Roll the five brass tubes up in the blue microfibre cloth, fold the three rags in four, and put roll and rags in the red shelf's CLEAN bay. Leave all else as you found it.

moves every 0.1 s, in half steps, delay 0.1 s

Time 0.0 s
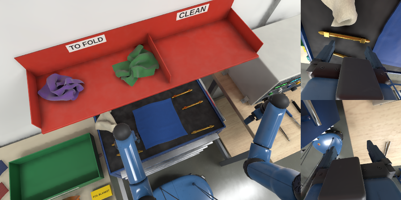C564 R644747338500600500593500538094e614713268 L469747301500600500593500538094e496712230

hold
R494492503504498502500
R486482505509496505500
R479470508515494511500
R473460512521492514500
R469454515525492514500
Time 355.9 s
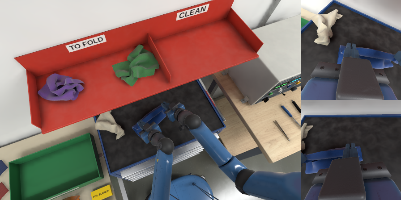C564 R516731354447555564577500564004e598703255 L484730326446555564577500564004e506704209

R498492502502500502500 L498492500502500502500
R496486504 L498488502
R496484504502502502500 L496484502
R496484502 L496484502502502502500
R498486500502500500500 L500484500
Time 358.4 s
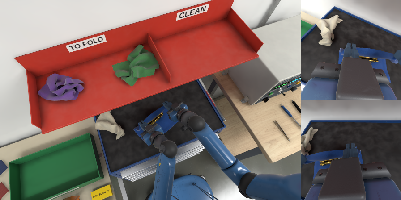C564 R518723351445551566577500564004e600704252 L486723323446552566577500563004e505704206

hold
hold
hold
hold
hold
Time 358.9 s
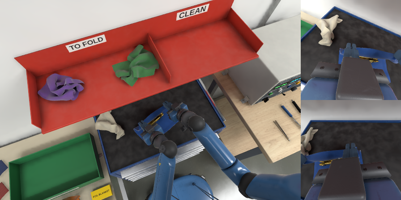C564 R518723351445551566577500564004e600704252 L486723323446552566577500563004e505704206

hold
hold
hold
hold
hold
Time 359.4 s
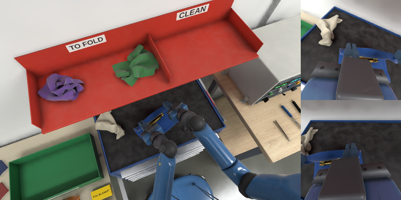C564 R518723351445551566577500564004e600704252 L486723323446552566577500563004e505704206

R493500509498500496500 L493498509498498498500
R484498520493500495500 L484498520493498495500
R477500530489500491500 L475500530489500493500
R471502537485500489500 L471502537487500489500
R467506539485500487500 L469506539485500487500
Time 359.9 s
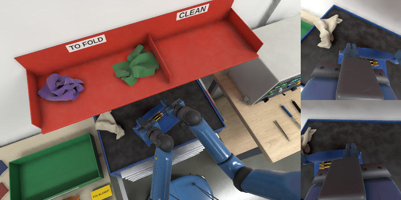C564 R514723356448558563577500564004e596703257 L482723328448558563577500564004e506704212

R469510539485500485500 L469510539485500487500
R471514537485500485500 L469514537485500487500
R471518535483500487500 L471518533483500487500
R473522533485500487500 L473522531483500487500
R475526530485500487500 L475526532485500487500
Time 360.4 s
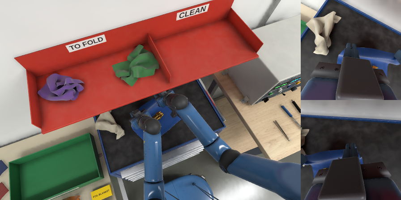C564 R505727367456573553577500564004e582697273 L474727338456573552577500564004e504701228

R475530530485500487500 L475530530487500487500
R477532530487500489500 L476534528487500489500
R480536526487500489500 L478538526487500489500
R482538522487500491500 L482538522487500491500
R485532515491500493500 L485532517491500493500
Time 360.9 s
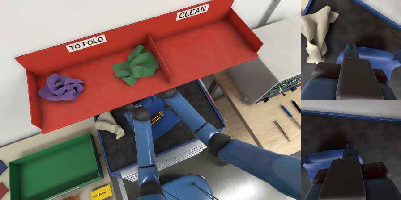C564 R498737375465584542577500564004e571687287 L467737347464584542577500564004e500696242

R493524511493500495500 L491524511493500495500
R496512504 L494512505
hold
hold
L502498498
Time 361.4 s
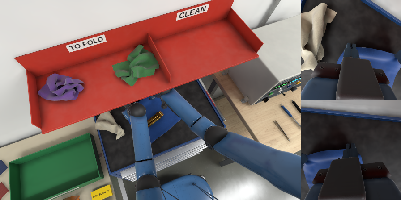C564 R496741377468587538577500564004e566680293 L465741349467586538577501564004e498693248

hold
hold
R500500500500500500522 L500500500500500500522
hold
hold
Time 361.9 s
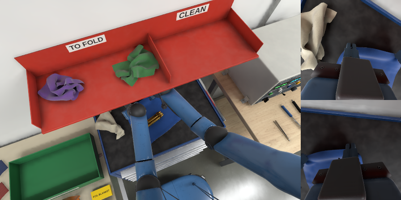C564 R496741377468587538577500564004e566680293 L465741349467586538577501564004e498693247

hold
hold
hold
hold
hold
hold
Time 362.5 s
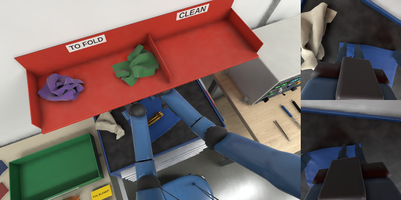C564 R496741377468587538577500564026e566680293 L465741349467586538577501564026e498693247

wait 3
R514490497502500502500 L501488488
R527478490506500503500 L503478472502500500500
R540474478506500503500 L510474457504498502500
R549474469504500504500 L517472446
R553482459500500500500 L527480439500500500500
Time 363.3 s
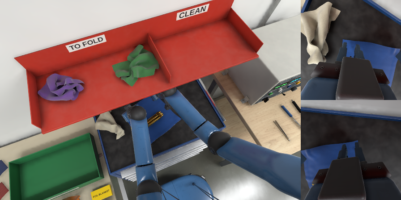C564 R502737375466585541577500564026e572687288 L466738343467586540576500564026e499696242

R552492449496500496500 L535492439496500496500
R550498447493500495500 L539500440
R548502448493500495500 L541502440496500496500
R545506446493500495500 L543504442494500497500
R545510444493500495500 L545508444496498496500
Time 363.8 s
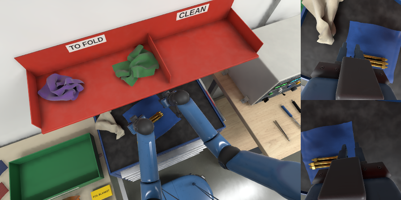C564 R516735361468587539577500564026e582696276 L476735326468587538576500564026e503701227

R545516444495498494500 L548516448496498496500
R543522444496498496500 L550522453
R541524444 L550524457498498498500
R537524446498498498500 L549524460498498496500
R530522455498498498500 L541520466
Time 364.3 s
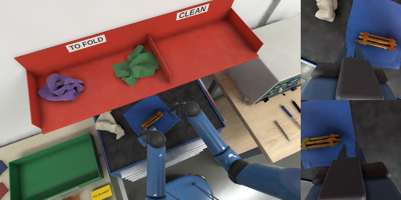C564 R528739346471589535576500565026e593702262 L489740312470589534576500566026e505704214

R523516466 L530516475498500498500
R512508481498500498500 L515508487
hold
hold
hold
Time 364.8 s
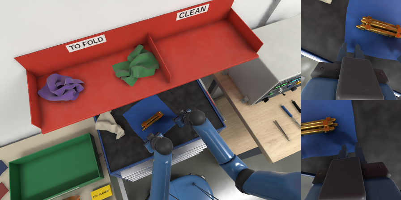C564 R533743338472590533576500566026e598703256 L496743307471590533575500566026e506704209

L500500500
hold
R498498500500496498516
R494498501502488496500 L498498496
R490498501501480492500 L495498494500500502500
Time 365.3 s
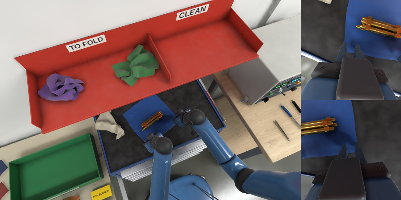C564 R533743338472590533575499566026e597703256 L496743307471590533575500566026e506704209

R486496501501474488500 L493498495502502502500
R484494503503470488500 L493498493502502502500
R484494501503470488500 L491498491502502502500
R484494501501470486500 L491496491502502502500
R484494501501470486500 L493496493502500504500
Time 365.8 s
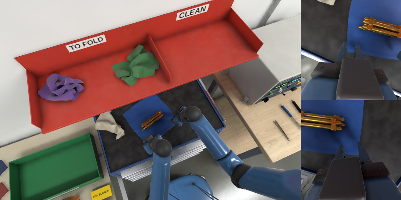C564 R529742339474592528556491583042e594702260 L494743305470589535576500565026e505704206

R486492501503470486500 L493496493504500504500
R486494503503470486500 L493498493
R484494503501468486500 L493498491502502502500
R484494501501468486500 L493498493
R482496502501470488500 L493498493502502502500
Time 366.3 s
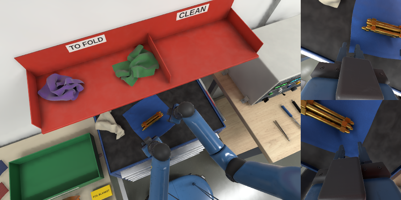C564 R525740339480595522527484595042e588700266 L492742303469587537577500564026e505704202

R478496500499470488500 L493498493502502502500
R474498498499468490500 L491498493502500504500
R472498497497468490500 L491498493502500504500
R472498497497468490500 L493498495504502502500
R472498499497468490500 L493498495
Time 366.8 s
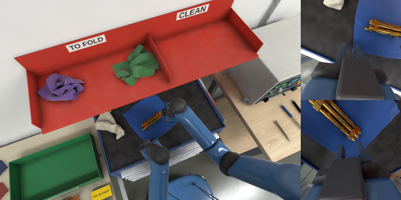C564 R519740339484597516495483598042e581697272 L490741301467586540578501563026e505704199

R472500499497468488500 L493498493502500502500
R472498499497468490500 L493498493502500504500
R472498497497468490500 L493498495
R472498497497468490500 L493498495504502502500
R469500493495470490500 L495498494
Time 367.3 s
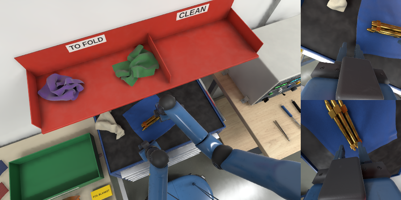C564 R511740339491599509463488592042e573692278 L488741299466584542578500563026e505704196

R463500485491470489500 L495498494502500502500
R462500479491474489500 L496500496502500504500
R466500481493480493500 L498500498502500502500
R477500486493488495500 L498500498
hold
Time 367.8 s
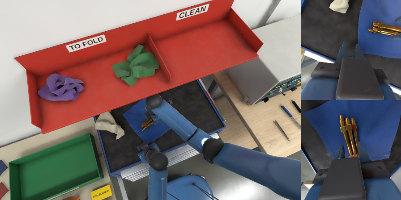C564 R501740335499600501440498580042e563685282 L487741298465582544578500562026e505703193

R500500498500498500500
hold
hold
R502504500
R502508500
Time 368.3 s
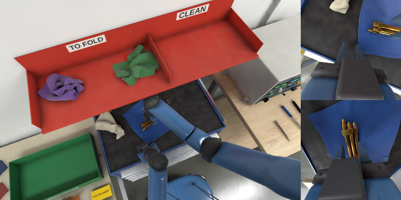C564 R500740334500600500438500578042e561684283 L487741298465582545578500562026e505703193

R502510500
R502510500500502502500
R504510500
R504510500
hold
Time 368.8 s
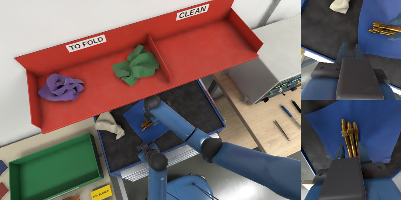C564 R500743334499600500438500579042e562685282 L487741298465582545578500562026e505703193

hold
hold
R500500500500500500460
R500500500500500500460
R500500500500500500460
hold
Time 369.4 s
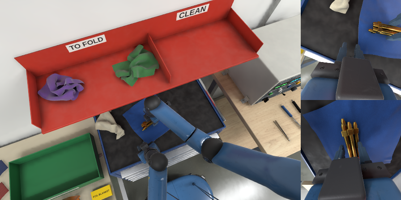C564 R501744334499600500438500579040e562685282 L487741298465582545578500562026e505703193

R500498500500500500468
hold
hold
hold
hold
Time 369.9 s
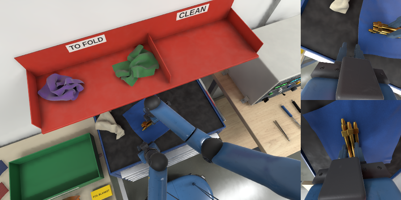C564 R501744334499600500438500579024e562685282 L487741298465582545578500562026e505703193

hold
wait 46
R500498500
R498496500
R493494509500500498500
R486494519
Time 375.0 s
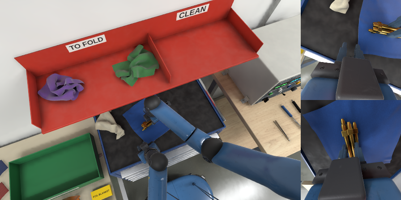C564 R500743334499600500438500579024e562685282 L487741298465582545578500562026e505703193

R479496532
R475498538
R477500534
R480504526
R489510515
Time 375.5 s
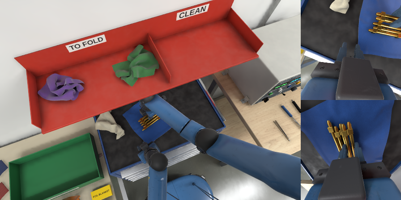C564 R495743342500600499438501579024e555675290 L487741298465582545578500562026e505703193

R497514506
R502514500
R504510498
R505506493
R507502491
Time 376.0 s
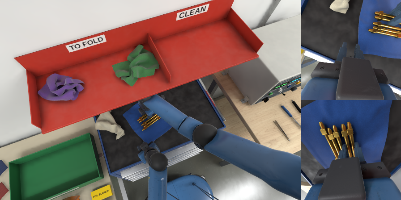C564 R494747344500600500438500579024e552671292 L487741298465582545578500562026e505703193

R507500489
R507500489
R507498491
R505498491
hold
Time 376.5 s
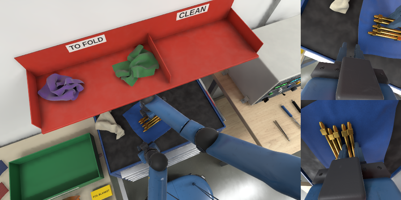C564 R496747342500600500438500579024e555675290 L487741298465582545578500562026e505703193

hold
R500500500
hold
hold
hold
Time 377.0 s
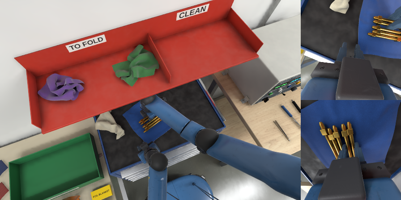C564 R496747341500600500438500579024e555676289 L487741298465582545578500562026e505703193

hold
R496498504
R493498511
R487498517500498500500
R484500520
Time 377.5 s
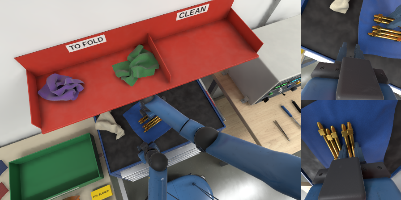C564 R495747343500600500438500579024e554674290 L487741298465582545578500562026e505703193

R484500522
R486498519
R489498515
R493500511
R497500506
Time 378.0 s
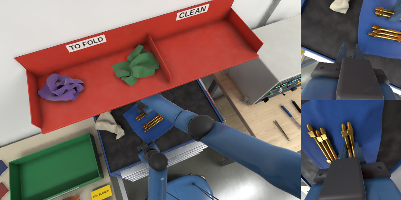C564 R491747348500600500438500578024e547661297 L487741298465582545578500562026e505703193

R498500502
hold
hold
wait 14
R500500500500500500516
hold
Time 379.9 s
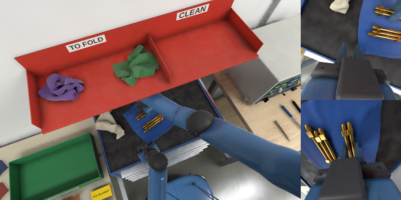C564 R491747348500600500438500578024e545655300 L487741298465582545578500562026e505703193

hold
hold
hold
hold
hold
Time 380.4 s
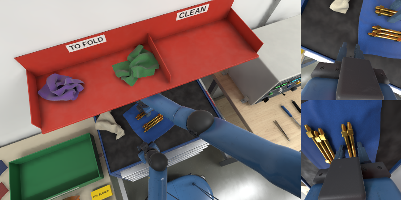C564 R491747348500600500438500578040e545655300 L487741298465582545578500562026e505703193

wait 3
R500492502
R500484502
R502482502502502500500
R504486500
R502490498
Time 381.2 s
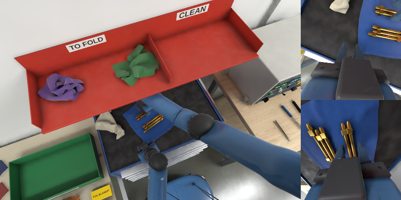C564 R491745349500600500438500579040e547661298 L487741298465582545578500562026e505703193

hold
R500500500
hold
hold
R510498499502506504486 L502498500
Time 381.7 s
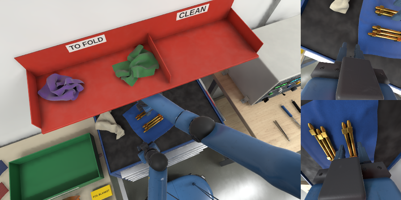C564 R491744348500600501438500579040e548662297 L487741298465582545578500562026e505703193

R522496498505514508500
R536498495507522509500 L504498502
R544494494509528511500 L504498502502500502500
R547494492511530513500
R547494492511530513500 L502500502
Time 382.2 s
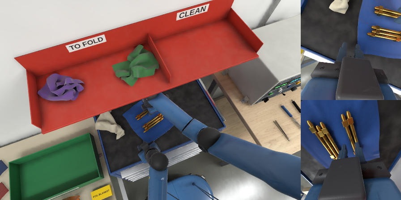C564 R498743348494600506452491587026e559679289 L487741298464582545578500562026e505703193

R546496494509530513500 L504500502
R542498494507530513500 L504500504
R536500493503530512500 L505500506
R534500493501530512500 L507500507
R532500493501532514500 L509502507
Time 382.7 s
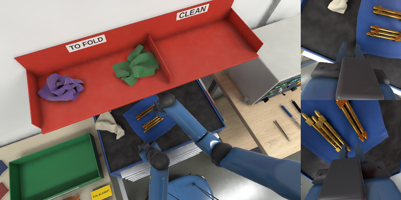C564 R509741346484597517481480596026e574692279 L488741299464582545578500562026e505703193

R530502493501532514500 L509502507
R532500495501530514500 L507500505498502498500
R532500495501530514500 L507500505
R532500493501530512500 L509502505
R532500493501532512500 L509502507
